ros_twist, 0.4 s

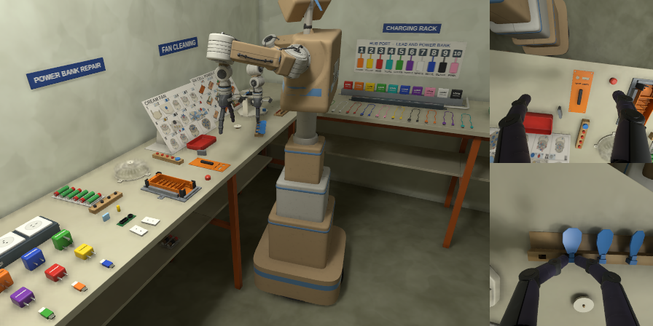R 333 -240 883, 0 0 -100, -24 97 0, 7, tips 0 -12 146, 0 12 146. L 315 278 1049, 1 0 -100, 0 100 0, 126, tips 0 75 146, 0 -74 147. Base. Camera -252 1601 1587, 31 -84 -46, -94 -33 -4

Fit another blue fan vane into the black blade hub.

right_twist: {linear: {x: -0.001, y: 0.000, z: 0.005}, angular: {x: 0.00, y: 0.00, z: 0.00}}
right_gripper: {position: 0.000}
right_thumb: {thumb_x: 0.000, thumb_y: 0.000, thumb_z: 0.000}
right_index: {index_x: 0.000, index_y: 0.000, index_z: 0.000}
left_twist: {linear: {x: 0.000, y: 0.000, z: 0.000}, angular: {x: 0.00, y: 0.00, z: 0.00}}
left_gripper: {position: 0.126}
left_thumb: {thumb_x: 0.000, thumb_y: 0.000, thumb_z: 0.000}
left_index: {index_x: 0.000, index_y: 0.000, index_z: 0.000}
cmd_vel: {linear: {x: 0.000, y: 0.000}, angular: {z: 0.000}}
